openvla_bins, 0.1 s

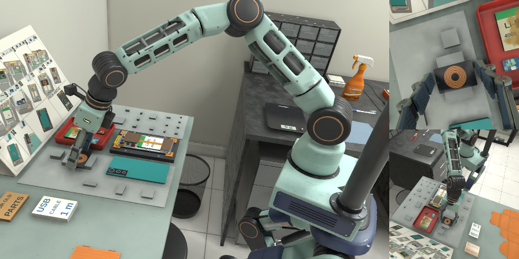R -322 64 910, -44 73 53, 12 -53 84, 76. Base. Camera 1444, 11 -83 -55

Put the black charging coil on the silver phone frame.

128 128 128 128 128 128 119 128 128 128
